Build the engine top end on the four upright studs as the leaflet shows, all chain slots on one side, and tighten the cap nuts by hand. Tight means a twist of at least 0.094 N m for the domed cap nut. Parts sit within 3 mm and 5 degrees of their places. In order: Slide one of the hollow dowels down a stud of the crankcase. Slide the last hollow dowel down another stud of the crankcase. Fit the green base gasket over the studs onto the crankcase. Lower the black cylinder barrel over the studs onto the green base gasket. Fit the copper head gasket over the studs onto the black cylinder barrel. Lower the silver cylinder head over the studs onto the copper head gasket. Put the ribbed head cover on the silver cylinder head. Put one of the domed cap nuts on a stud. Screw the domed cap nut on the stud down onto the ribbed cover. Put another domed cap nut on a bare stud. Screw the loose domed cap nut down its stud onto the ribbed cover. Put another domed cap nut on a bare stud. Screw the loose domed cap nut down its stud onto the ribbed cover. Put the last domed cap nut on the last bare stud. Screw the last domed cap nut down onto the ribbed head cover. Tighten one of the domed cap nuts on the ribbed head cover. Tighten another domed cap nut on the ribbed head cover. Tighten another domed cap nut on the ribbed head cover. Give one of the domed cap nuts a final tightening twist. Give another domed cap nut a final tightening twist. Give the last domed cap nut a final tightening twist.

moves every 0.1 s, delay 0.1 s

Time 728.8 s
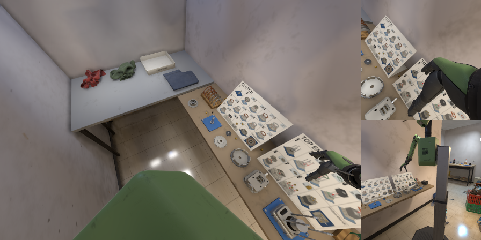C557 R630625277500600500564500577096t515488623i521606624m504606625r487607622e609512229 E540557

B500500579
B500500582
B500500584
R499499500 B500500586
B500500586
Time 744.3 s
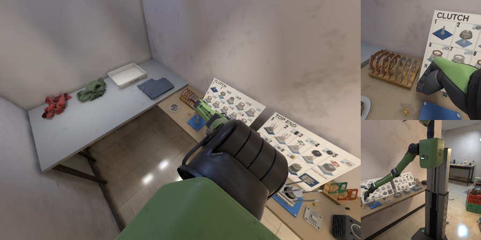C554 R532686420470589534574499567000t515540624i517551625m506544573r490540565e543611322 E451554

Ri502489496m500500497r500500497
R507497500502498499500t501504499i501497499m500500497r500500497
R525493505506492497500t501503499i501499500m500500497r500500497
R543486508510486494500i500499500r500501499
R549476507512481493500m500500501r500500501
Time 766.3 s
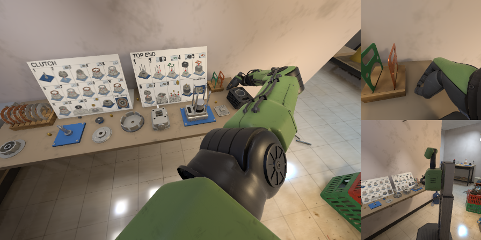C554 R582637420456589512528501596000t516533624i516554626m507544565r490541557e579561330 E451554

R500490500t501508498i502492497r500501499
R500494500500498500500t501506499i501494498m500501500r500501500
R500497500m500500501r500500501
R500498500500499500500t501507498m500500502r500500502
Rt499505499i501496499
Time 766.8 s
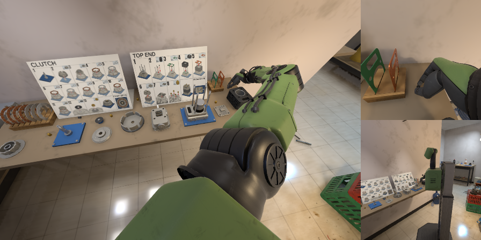C554 R583634420455589509524502597000t517537624i517550624m507545564r490542557e578560330 E451554

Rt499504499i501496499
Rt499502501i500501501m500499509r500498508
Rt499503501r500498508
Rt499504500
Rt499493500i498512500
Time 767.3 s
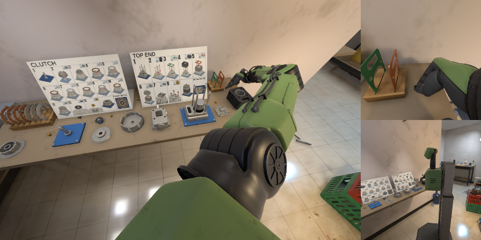C554 R583634420455589509523502597000t516538625i517552626m507543573r490540565e578560330 E451554

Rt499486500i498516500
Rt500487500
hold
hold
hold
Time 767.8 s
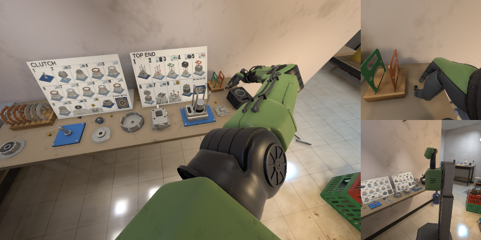C554 R583634420455589509523502597016t515525625i515568626m507544574r490540566e578560330 E451554

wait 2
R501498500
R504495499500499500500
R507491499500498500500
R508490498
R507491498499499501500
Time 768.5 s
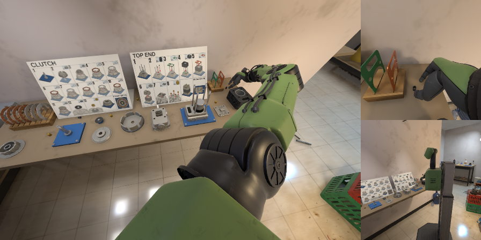C554 R585631420455589508522502598016t515525625i515568626m507544574r490540566e578560330 E451554

R505494498
R503497500500499500500
R501498500
hold
hold
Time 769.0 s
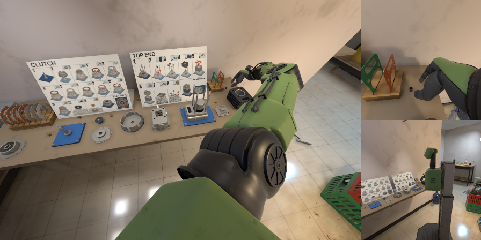C554 R587629420454589507520502598016t515525625i515568626m507544574r490540566e578560330 E451554

hold
R494506501501501499500
R488513502
R488514502501502499500
R491512502501503499500
R494508502501504499500
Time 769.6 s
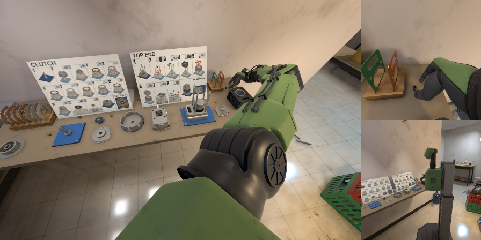C554 R583634421456589509523501597016t515525625i515568626m507544574r490540566e578560330 E451554

R495507500501504500500
R496506500500503500500
R497505500500502500500
R498504500500502500500
hold
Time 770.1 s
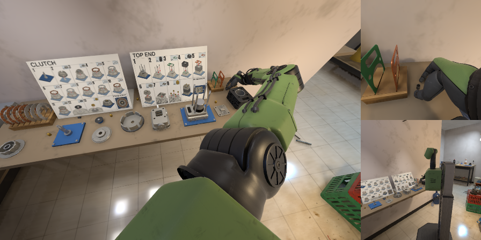C554 R581637421456589512528500596016t515525625i515568626m507544574r490540566e579560330 E451554

R499501499i500501500
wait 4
Rt499499500
hold
hold
hold
R499502499
Ri499501499
hold
Rt499499500
Ri500500501
hold
Rt499500500
Rt500506499i501495499m499500499r500500499
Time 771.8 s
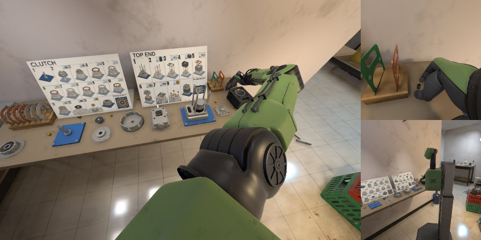C554 R581637421457589513529500596016t515525624i515568625m507544574r490540566e579560330 E451554

Rt500509498i501492498m500500497r500500497
Rt500505499i501495499
R499502499t500501500i500499500m500500497r500500497
Rt499493501i499506501m500500502r500500503
Rt499492502i499507501
Rt498491502i499507501
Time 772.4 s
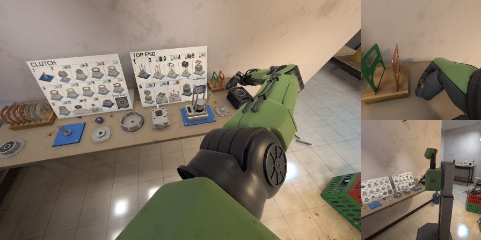C554 R580637421457589513529500596009t516530623i516564624m507544572r490540564e579560330 E451554

Rt498492501i499506501m500500502r500500501
R499502499t497493501i499505501
Rt497493501
hold
R499503499
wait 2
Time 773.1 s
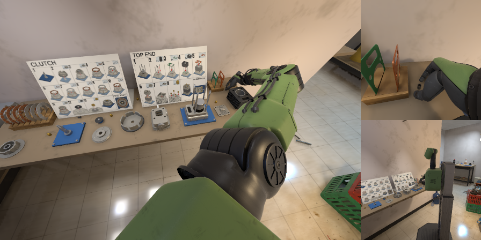C554 R580637421457589513529500596018t516524625i515570626m507544574r490540566e579560330 E451554

R500504499500501500500i499501500
Rt497496500
Rt497497500
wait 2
Rt497498500
Ri500500501
hold
Rt496499500
hold
Rt498503500i500493499
Rt499505500i500492499
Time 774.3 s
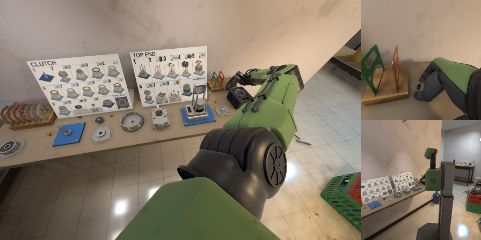C554 R581637422457589514530500595018t515523625i515569626m507544574r490540566e579560331 E451554

Rt500506500
Rt500506500i501494500
Rt499506499i500495500
R499504500t499507499i501495500
Rt499507499i501494500
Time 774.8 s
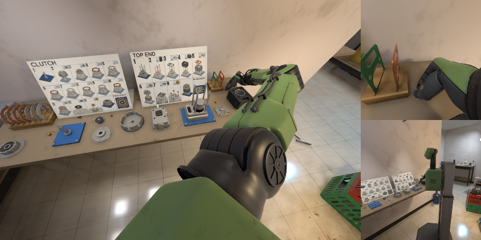C554 R581637421457589513530500595007t516529624i516558626m507544574r490540566e579560331 E451554

Ri501495500
Rt498504500i500494500
Rt499501500i500496499
Rt499506498i501493497m500500498r500500498
Rt500506498i502492497m500500497r500500497
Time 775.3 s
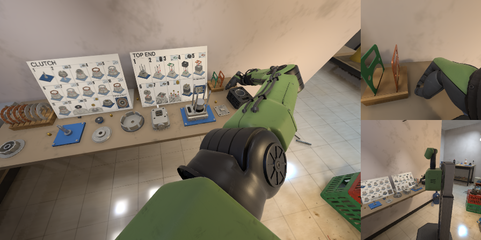C554 R581637422457589513530500595003t516532624i516554626m507544574r490540566e579560331 E451554

Rt500508498i502491497m500500497r500500497
Ri501492498m500500497r500500497
Rm500500497r500500497
hold
Rm500500497r500500497
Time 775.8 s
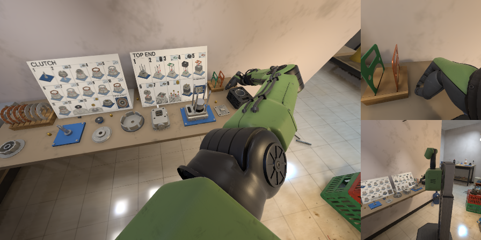C554 R581637421457589513530500596002t516532624i516553626m507544569r490540561e579560331 E451554

hold
R499501499500499500500m500500497r500501498
R499499499500497500500
R499497500500496500500
R500496500500497500500t500505499i501494498m500501499r500501499
R500496500i501495498m500500501r500500501
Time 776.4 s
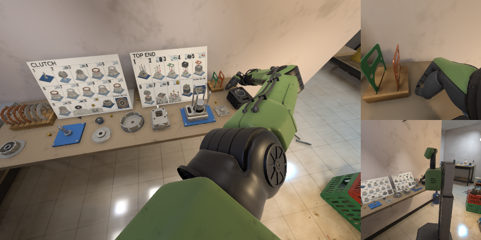C554 R580637421456589511526500597002t516532624i516553626m507544566r490541558e578560330 E451554

hold
Rm500500502r500500502
hold
hold
R500499499
R500498500500499500500
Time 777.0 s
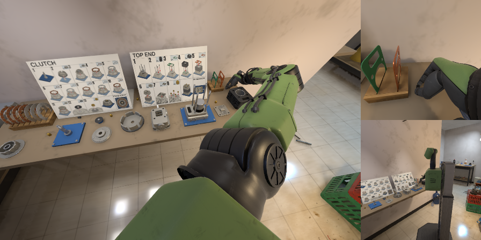C554 R580636421456589511525500597003t516532624i516554626m507544567r490542560e578560330 E451554

hold
R500499500500499500500
R500498500
hold
R499498500500499500500
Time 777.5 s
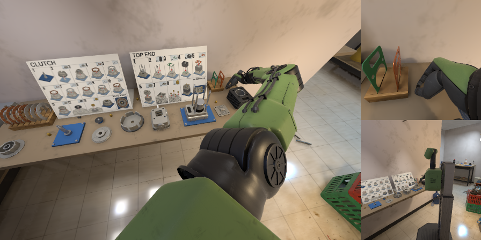C554 R580635421456589510524501597003t516532624i516554626m507544567r490542560e578560330 E451554

R499498500
R500498500
R500498499
Rt502505499m500500501
hold
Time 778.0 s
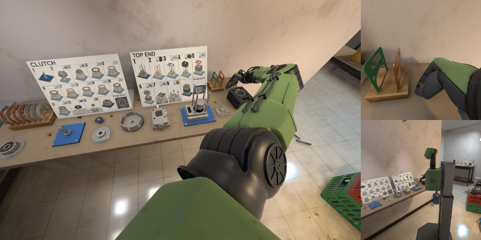C554 R580635421456589510523501597003t516532624i516554626m507544567r490542560e578560330 E451554

R500500500
hold
hold
R500500500500499500500
R500499500
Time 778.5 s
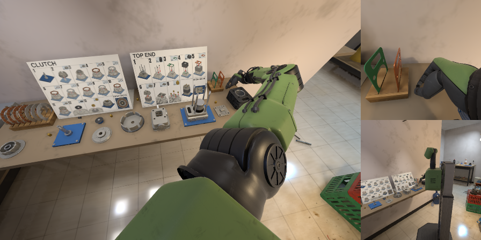C554 R580635421456589510523501597003t517532625i516554626m507544568r490542560e578560330 E451554

R500496500e500496500
R499491500e500490500
R499487499t499506499i500496499e501486499
R500483499e501483499
R500480499e500480500
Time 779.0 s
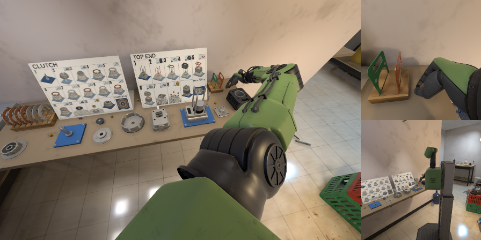C554 R580635421456589510522500598002t517532625i516554626m507544568r490542560e578559330 E451554

R500476499t500504499i501494498e500478500
R499473499e499476501
R499472500e499476501
R499475499e500477500
R500476498e500478500
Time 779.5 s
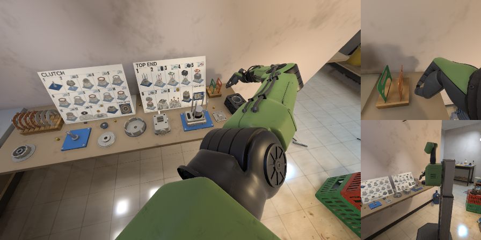C554 R580633421455589509521501598003t516532625i516554626m507544568r490542560e578558331 E451554

R500477498e500478500
R500476499e500477500
R499476499e500477500
R499476499e500477500
R499476498e500478500
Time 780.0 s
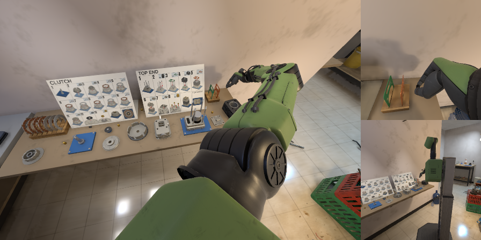C554 R580633421455589509522501598003t516532625i516554626m507544568r490542560e578558331 E451554

R499476498e500477500
R500476499e500477500
R499476499e500477500
R499476499e500478500
R499476499e500478500
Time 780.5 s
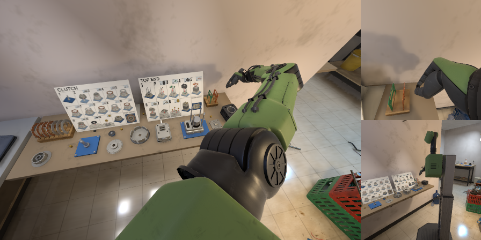C554 R580634421455589509521501598003t516532625i516554626m507544568r490542560e578558331 E451554

R500477498e500478500
R500476498e500478500
R499475499e500477500
R499475499e500477500
R499477499e500478500
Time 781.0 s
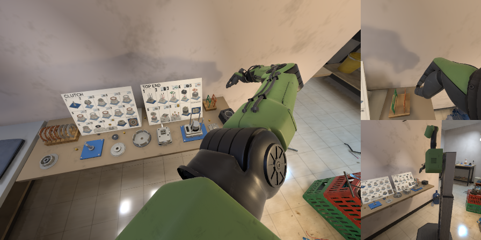C554 R580633421455589509521501598003t516532625i516554626m507544568r490542560e578558331 E451554

R500477498e500478500
R500476498e500478500
R499476499e500477500
R499478499e500478500
R499482499e501479499
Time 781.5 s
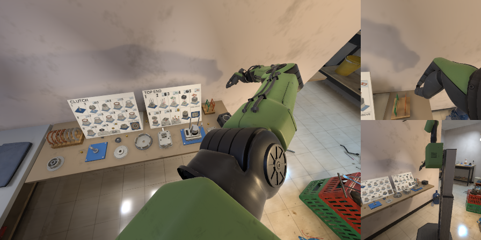C554 R580634421455589509522501598003t516532625i516554626m507544568r490542560e578558331 E451554

R500486499e501484499
R500490500e501490499
R500495500e500495500
hold
hold
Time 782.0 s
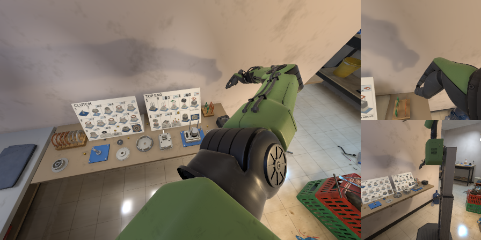C554 R580635421456589509522501598003t516532625i516554626m507544568r490542560e578560330 E451554

hold
hold
B495500505
B483500517
B467499532
R500498498 B454499542
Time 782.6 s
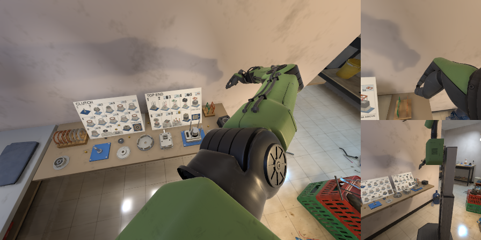C554 R581635420456589509522501598003t516532625i516554626m507544568r490542560e579560329 E451554

B447498546
B448498547
B456499541
B470500528
B486500514
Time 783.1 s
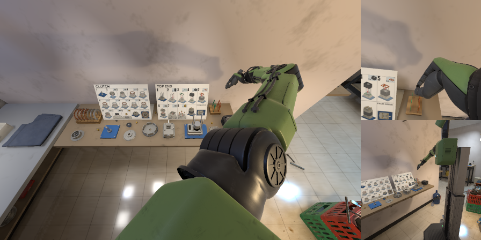C554 R579634421456589510522500598003t516532625i516554626m507544568r490542560e577560331 E451554

R499501502 B498500511
R499500501 B502500518
R497499501 B502500523
B500500516
R501499499
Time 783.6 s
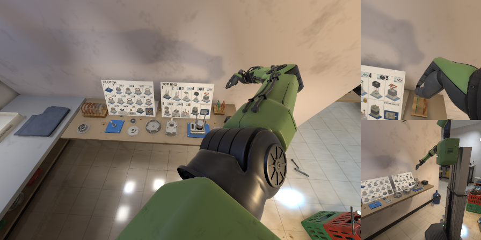C554 R580635421456589509522501598003t516532625i516554626m507544568r490542560e578560330 E451554

hold
hold
hold
hold
hold
